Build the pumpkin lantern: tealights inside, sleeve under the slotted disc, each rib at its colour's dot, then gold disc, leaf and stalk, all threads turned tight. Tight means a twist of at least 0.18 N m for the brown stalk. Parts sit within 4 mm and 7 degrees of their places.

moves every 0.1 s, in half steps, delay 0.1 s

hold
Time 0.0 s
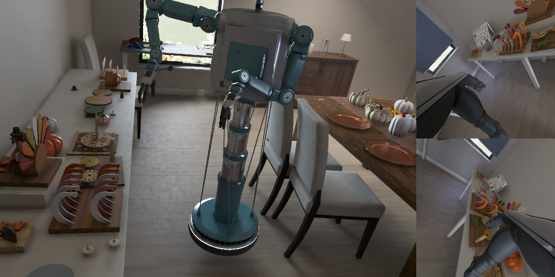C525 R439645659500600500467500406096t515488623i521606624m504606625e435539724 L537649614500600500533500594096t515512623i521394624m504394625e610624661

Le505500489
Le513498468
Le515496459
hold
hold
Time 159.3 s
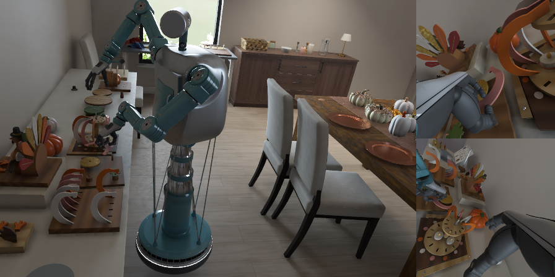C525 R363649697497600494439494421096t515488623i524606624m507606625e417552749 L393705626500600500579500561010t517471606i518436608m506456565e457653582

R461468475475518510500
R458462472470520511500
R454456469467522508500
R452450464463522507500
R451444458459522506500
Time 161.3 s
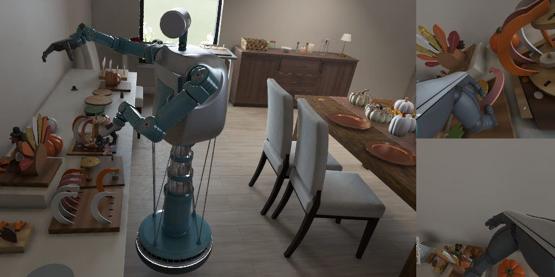C525 R339605636522554419403521488096t515488623i524606624m507606625e383599737 L393705626500600500579500561010t517471606i518436608m506456565e456653582

R541546486543510439500e470460440
R544530497545510448500e476456442
R542518505545510454500e480458443
R539504508543510462500e487456449 Le502498501
R538500512540512467500e492460454
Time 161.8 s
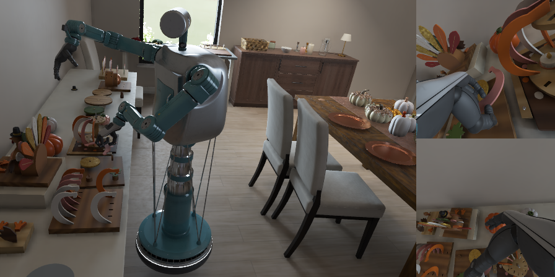C525 R350614634545564438426566514096t515488623i524606624m507606625e377588723 L393705626500600500579500561010t517471606i518436608m506456565e456653582

R533494515536512474500e496462462
R527490515532512480500e499464467
R521488514527510484500e500470471
R516488510520508489500e501476480
R512492509514506493500
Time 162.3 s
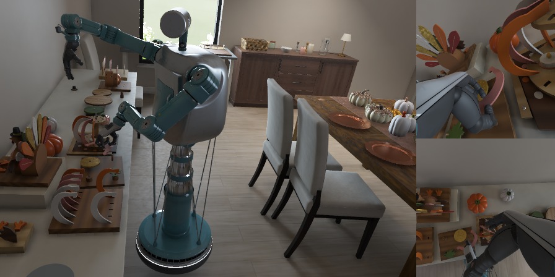C525 R358612639553570452444572541096t515488623i524606624m507606625e377580715 L393705626500600500579500561010t517471606i518436608m506456565e456653582

R507494506509502496500
R502498501
hold
hold
hold
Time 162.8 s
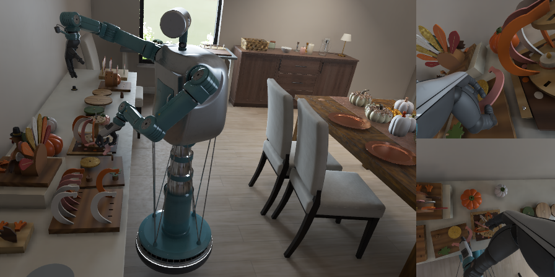C525 R359611639554571455446571546096t515488623i524606624m507606625e377579714 L393705626500600500579500561010t517471606i518436608m506456565e456653582

Rt500505501i500493501m500496500 L502484499
Rt500511501i500487501m500491500 L502464499
Rt500513501i500486501m500487500 L501446498503500503500
Rt500512501i500488500m500487500 L501436498505498505500e483478477
Rt500506499i500488500m500488500 L501428498508496508500e474464466
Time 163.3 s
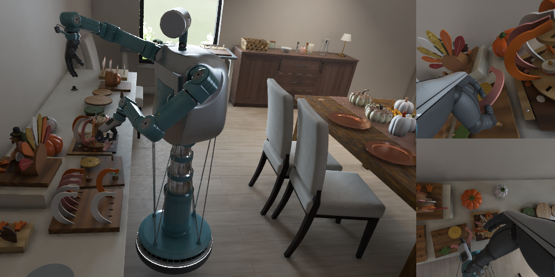C525 R359611639554571455446571546074t515502626i523590625m507593625e377579713 L394695626498600502579501561010t517471606i518436608m506456565e455650579

Rt500505498i500489500m500488500 L499426498513496514500e474458460
Rt500509499i500488500m500488500 L497426497518496519500e488470460
Rt500511500i500488500m500488500 L494424498521494522500e501484467
Rt500512500i500488500m500488500 L494424500524492525500e507494473
Rt500511500i500489500m500488500 L492426500526492528500e511498476
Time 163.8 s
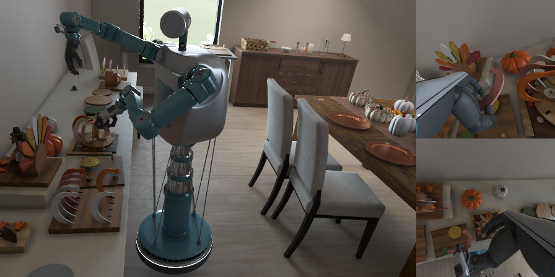C525 R359611639554571454446571546043t515515624i524571626m507574625e377579713 L392675626480596518575504566010t517471606i518436608m506456565e452644569

Rt500510500i500494500m500489500 L492426500526494528500e510500478
Rt500510500i500496500m500495500 L492426500526494528500e509500482
Rt500504500m500499500 L492426500526492528500e508500486
Rt500503499i500497499m500497499 L491426502524492527500e507500489
Rt500501500i500499500m500498500 L491430502524494527500e506500491
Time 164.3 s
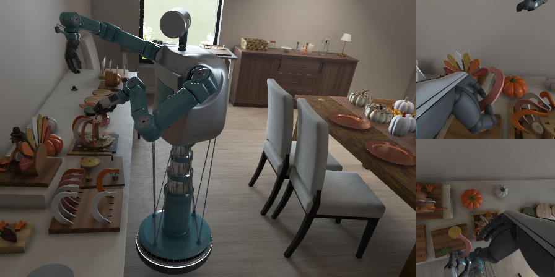C525 R359611639554571454446571546023t515526624i524563625m507565625e377579713 L389655627456582537570505571010t517471606i518436608m506456565e454644565

R502502499m499500500 L491434502522494527500e506502493
R511516490t500504500i500499500m500499500 L494448500519494522500e503502497
R524530481t500502500i500501500m500500501 L496462501513496514500
R531542475t500502500i500500499m500499500 L498480499506498508500
R535544470t500502500i500501500
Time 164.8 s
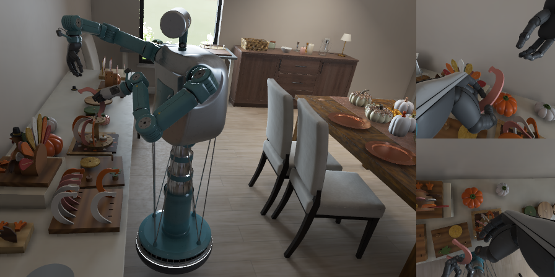C525 R363617636554571455446571546019t516529624i524563625m506563626e376581713 L387642628442568545566506575010t517471606i518436608m506456565e455644564

R534544472
R529536477m500501500
R516520488
Rt499500500
hold
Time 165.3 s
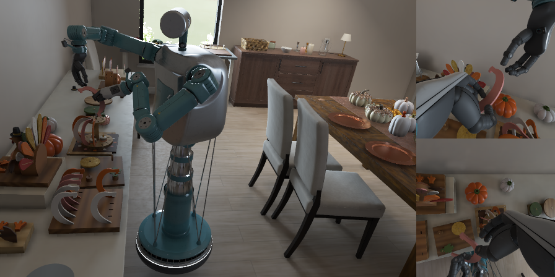C525 R369624631554571454446571546018t515531624i524563625m506564625e375583711 L387643628442568545566506575010t517471606i518436608m506456565e455644564

hold
R500500500
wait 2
R508510494
R516520488498500501500
R519526484
R516522486
R510512492 Lt501499500i501505498m500499499
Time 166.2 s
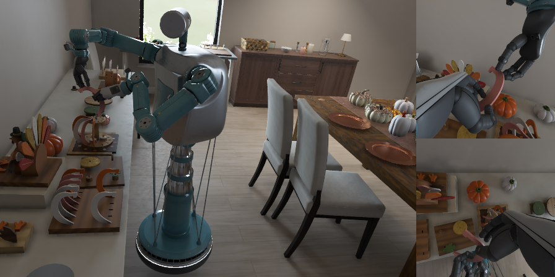C525 R372628628554571454446571545018t515531624i524563625m506564625e375585710 L387643628442568545566506575010t517471606i518436608m506456565e455644564

R503504497
hold
hold
hold
Rt500504500i500495500m500495500 Lt500497498
hold
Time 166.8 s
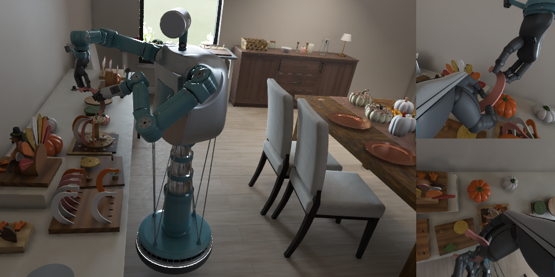C525 R372629628554571454446571545018t515531624i524563625m506564625e375585710 L387643628442568545566506575011t518472607i518437607m506455564e455644564

Rt500504500i500495500m500495500
Rt500504500i500495500m500495500
Rt500504500i500495500m500495500
Rt500504500i500494500m500495500
Rt500504500i500495500m500499500
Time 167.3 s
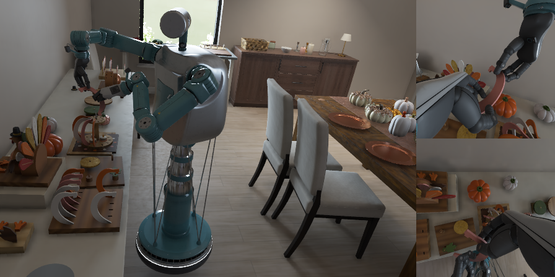C525 R372629628554571454445571545004t515537624i524555626m506556626e375585710 L387643628442568545566506575011t518472607i518437607m506455564e455644564

Rt500503499i500499499m500498499
Rt501506497i499498498m500497498
hold
Rt501508498i499496499m500495498
hold
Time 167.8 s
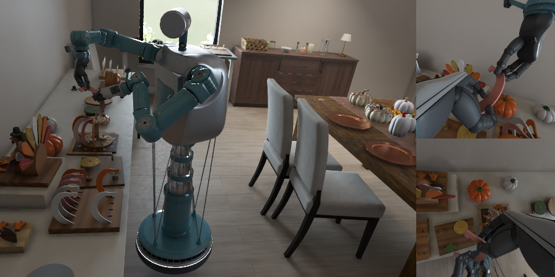C525 R372629628554571454445571545001t515538624i524553625m507555625e375585710 L387643628442568545566506575011t518472607i518437608m506455564e455644564

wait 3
Lt500499499i500502499
Lt501500500i500501500
Lt500501500i500499500
Lt500502500i500498500
Lt499503500i500497500
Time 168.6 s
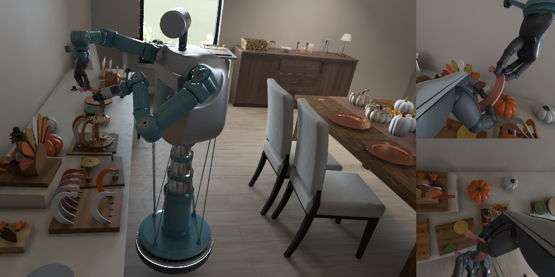C525 R372629628554571454445571545001t515538624i524553626m507554626e375585710 L387643628442568545566506575012t518473607i518436608m506455564e455644564

Lt499506500i499493500m500501504
Lm500500506
Lt499503499m500500506
Lt499500499m500500505
Lm500501504
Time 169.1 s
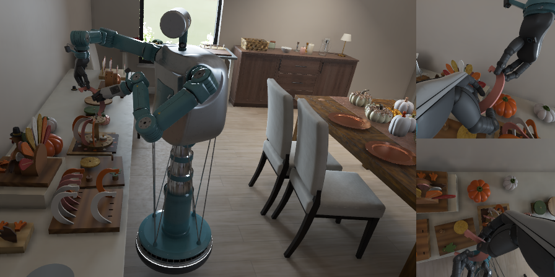C525 R372629628554571454445571545001t515538624i524553626m507554625e375585710 L387643628442568545566506575020t517478606i517429608m506456572e455644564

hold
Lm500500502
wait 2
L513482489
L530464475
L545450454501502498500
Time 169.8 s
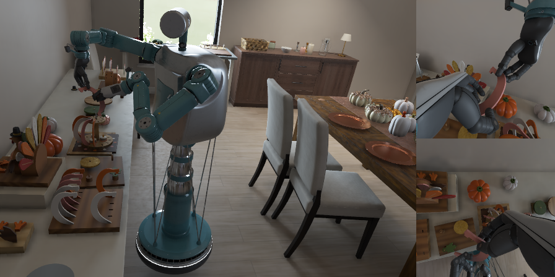C525 R372629628554571454446571545001t515538624i524553626m507554625e375585710 L391638624442568546566506575020t517478606i517429608m506456574e455643562

L549448434497506495500e522474442
L543458408487520486500e541460409
L534472387479534478500e565448389
L531484376472542472500
L531488376470544473500
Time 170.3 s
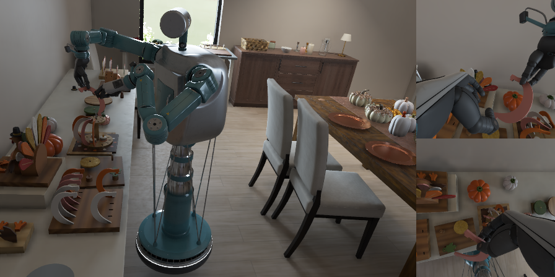C525 R372629628554571454446571545001t515538624i524553626m507554625e375585710 L401630597466583544583504555020t517478606i517429608m506456574e468633539

L536492379467546477500
L540498380464548478500
L546502384463548482500
L551506387462546486500
L560508392459546489500
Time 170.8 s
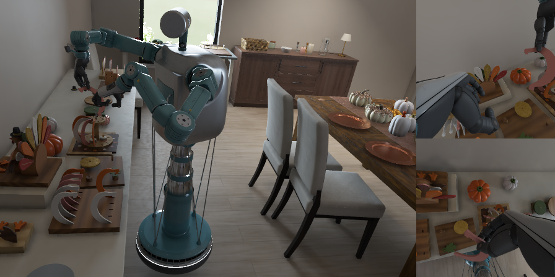C525 R372629628554571454446571545001t515538624i524553626m507554625e375585710 L412630569493596526598502520020t517478606i517429608m506456574e492620523

L569512396459544491500
L576516402466538495500
L584518404476528498500
L591520408486516498500
L596522414
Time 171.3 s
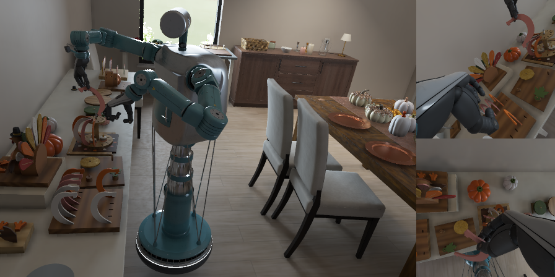C525 R372629628554571454446571545001t515538624i524553626m507554625e375585710 L433635542500600501600500491020t517478606i517429608m506456574e522610520

L600524419
L603526424e623374558
L608530430e594386567
L609534434
L605544439
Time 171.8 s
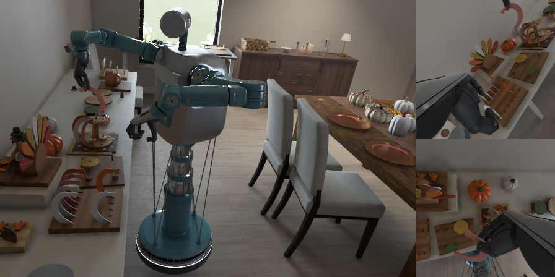C525 R372629628554571454446571545001t515538624i524553626m507554625e375586710 L459642522500600501600500491020t517478606i517429608m506456574e551582534

L597550447
L569552465
L538548481
L514532493
hold
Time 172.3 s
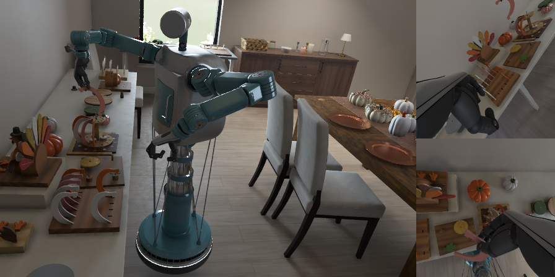C525 R372629628554571454446571545001t515538624i524553626m507554625e375585710 L474654514500600501600500491020t517478606i517429608m506456574e557580539

hold
hold
R496478507501496502500
R489460518505486505500
R476460537507466512500e506476508
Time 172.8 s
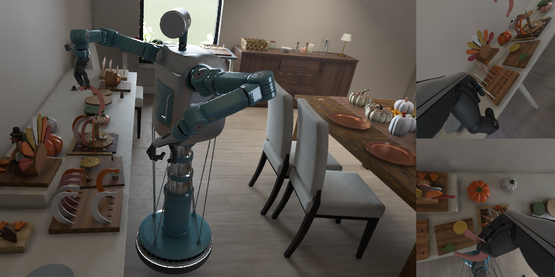C525 R371625630554572457442569544001t515538624i524553626m507554625e375584710 L474654514500600500600500491020t517478606i517429608m506456574e557580539

R465476553511446520500e507480514
R459494561512434526500e506492524
R461506562511430530500e507498535
R463518560506428531500
R466522559502428532500
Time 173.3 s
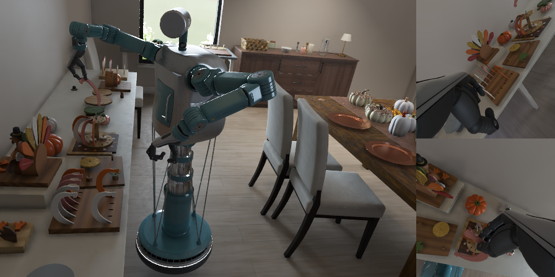C525 R362624646549587494414550507001t515538624i524553626m507554625e377582718 L474654514500600501600500491020t517478606i517429608m506456574e557580539

R469528562498428531500
R469530562494428529500
R471536561490428528500
R472540559486428527500
R474546559483428526500
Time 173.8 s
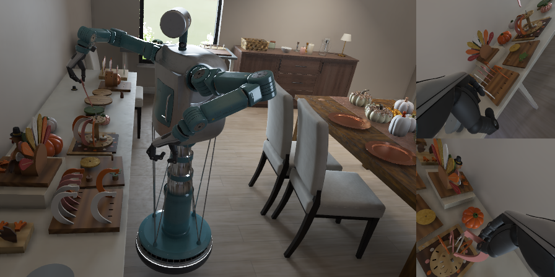C525 R352634664518598512421522443001t515538624i524553626m507554625e385591739 L474654514500600501600500491020t517478606i517429608m506456574e557580539

R476550560479428523500
R479558556476428520500
R480568551476432519500
R488588536482450514500
R499604520488470507500
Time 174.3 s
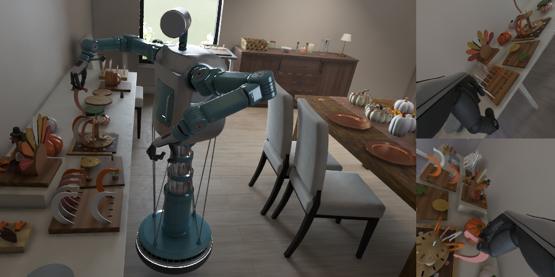C525 R347650676500600499459499409001t515538624i524553626m507554625e399599756 L474654514500600500600500491020t517478606i517429608m506456574e557580539

R511616505
R516616496t502508498i500497499
R516594494
R511566497
R507538498
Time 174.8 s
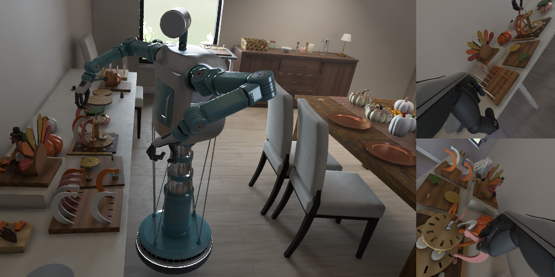C525 R350676676499600497464497407001t516538625i525553626m507554626e397604754 L474654514500600500600500491020t517478606i517429608m506456574e557580539

R502518499
hold
R500502500500498500500
hold
hold
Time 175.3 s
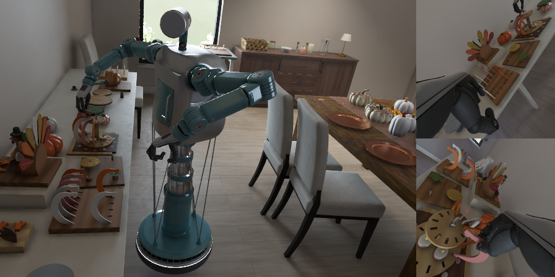C525 R351678675499600497465497406001t516538625i525553626m507554626e397604754 L474654514500600500600500491020t517478606i517429608m506456574e557580539

hold
R504500499500506500500
R510500501499510502500
R508502500
R504504501498502499500
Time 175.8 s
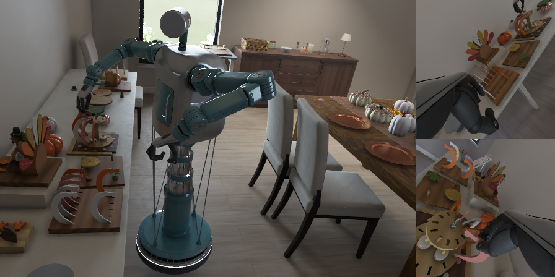C525 R352679675498600496461496408001t516538625i525553626m507554626e398604755 L475654514500600500600500491020t517478606i517429608m506456574e557580539

R502508501
R500512500
hold
hold
R500500500
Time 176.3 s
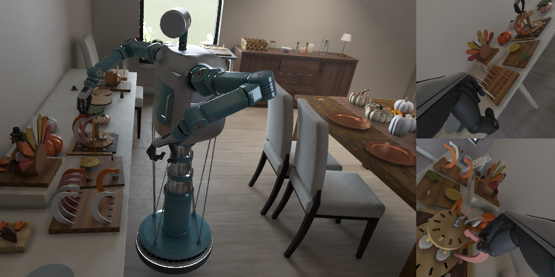C525 R352680675499600496461495408001t516538625i525554626m507554626e398605754 L474654514500600500600500491020t517478606i517429608m506456574e557580539

hold
Rm499497499
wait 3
R500502500
R500508500
R500512500
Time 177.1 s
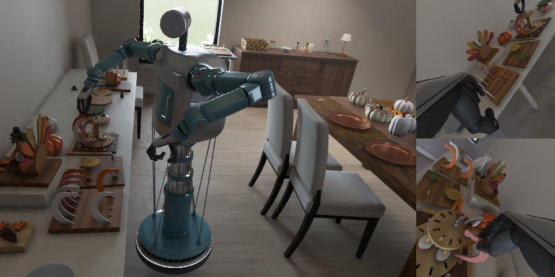C525 R352681675499600496461495408001t516538625i525554626m506555626e397605754 L474654514500600500600500491020t517478606i517429608m506456574e557580539

R500512500
R500512500
hold
hold
Rt500508497
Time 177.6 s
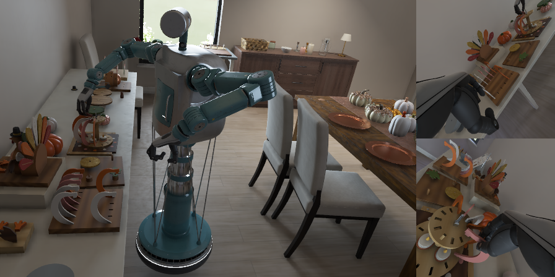C525 R352683675498600495461495408001t516538624i525554626m506554626e397605754 L475654514500600501600500491020t517478606i517429608m506456574e557580539

hold
hold
R502498501
R502490501
R502490501
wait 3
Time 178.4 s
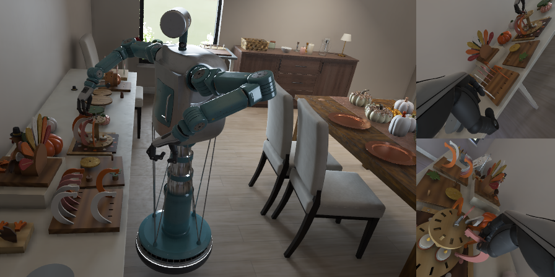C525 R352681675499600496461495408001t516538624i525554626m506555626e398605754 L474654514500600500600500491020t517478606i517429608m506456574e557580539

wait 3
R498504499
R498510499502500499500
R498512499
R501512498i498495499
hold
R502506501
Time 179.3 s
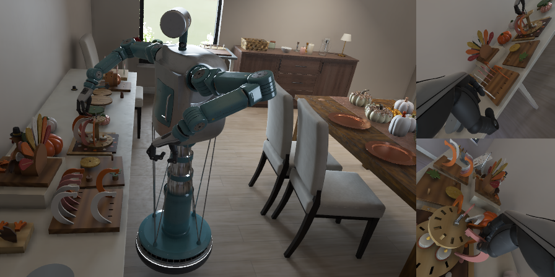C525 R352683675499600497461496408001t515538624i524554626m506555626e397605753 L474654514500600500600500491020t517478606i517429608m506456574e557580539

hold
hold
hold
R501498502
R501492502
R500492500
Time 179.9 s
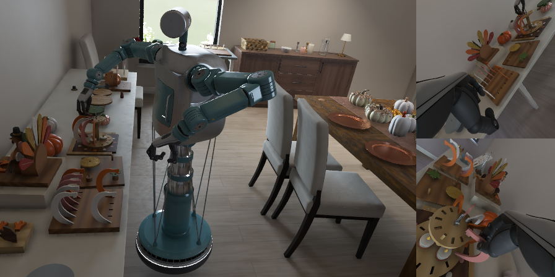C525 R352682675499600497461497408001t515538624i524554627m506555626e397605754 L474654514500600501600500491020t517478606i517429608m506456574e557580539

hold
hold
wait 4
R501498498
R501498496501502502500
R501502496
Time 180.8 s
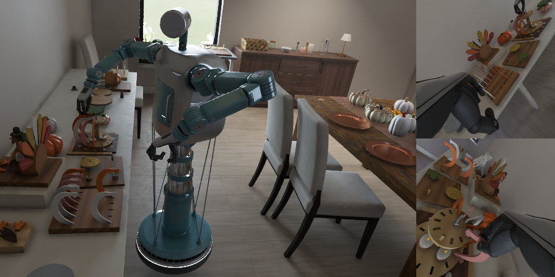C525 R352682675498600497460497408001t515538624i524554627m506555626e397605753 L474654514500600500600500491020t517478606i517429608m506456574e557580539

R502510499502500501500
R500512500
R500512500
hold
Rt501507498i499495497
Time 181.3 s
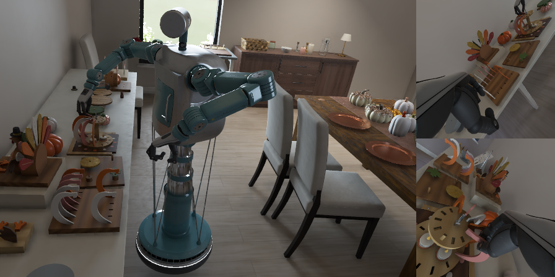C525 R352684675498600498460497408001t515538624i524554626m506555626e396606753 L474654514500600500600500491020t517478606i517429608m506456574e557580539

hold
hold
R500500500
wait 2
Rt500503499i499497499m500498499
R500498500t499500500i500501500m500499500
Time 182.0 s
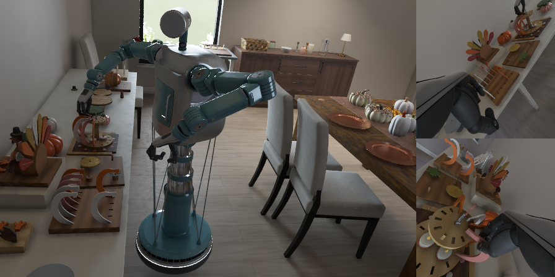C525 R352684675498600498460497408001t515538624i524554625m506555626e396606753 L474654514500600500600500491020t517478606i517429608m506456574e557580539

Rt500499500m500501500
R500496500t500499500i500502500m500502500
Rt500498500i500502500m500503500
R500492500t500497500i500503500m500503500
R501474498t500496500i500505500m500505500
